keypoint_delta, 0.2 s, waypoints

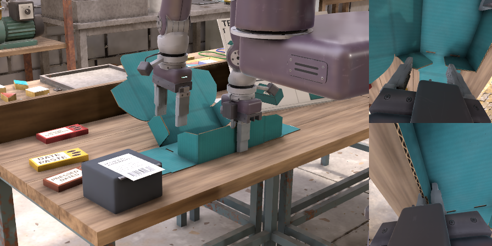R 133 478 1279, 0 100 0, -60 -1 80, 8. L -34 400 1275, -4 100 5, 59 6 -81, 74. Base. Camera 493, 0 31 95, 100 0 0

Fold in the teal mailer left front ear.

R500504501498500503504500496 L505517489503493498517506477 B500500500
